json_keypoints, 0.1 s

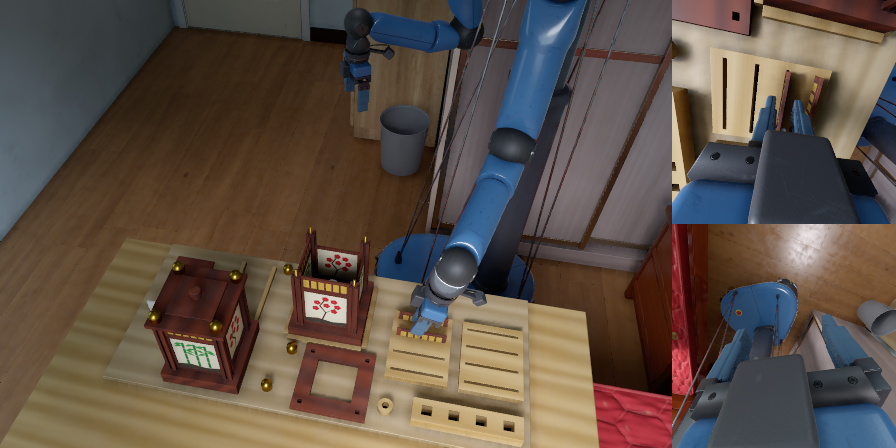R 310 -225 983, 1 0 -100, 0 -100 0, 94. L 406 450 842, 21 -12 -97, -51 -86 0, 22. Base. Camera 814 1092 1940, -22 -65 -72, -95 32 0
{"right": {"points": [309.8, -225.3, 1102.7, 310.2, -168.4, 982.7, 310.5, -282.4, 982.8]}, "left": {"points": [380.8, 465.0, 958.0, 395.1, 432.1, 841.6, 416.4, 468.1, 841.6]}, "base": [0.0, 0.0, 0.000]}

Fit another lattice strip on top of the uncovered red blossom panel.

{"right": {"points": [309.7, -225.2, 1102.5, 310.1, -168.4, 982.5, 310.4, -282.4, 982.6]}, "left": {"points": [380.8, 465.9, 937.7, 395.2, 433.1, 821.3, 416.4, 469.1, 821.3]}, "base": [0.0, 0.1, -0.001]}
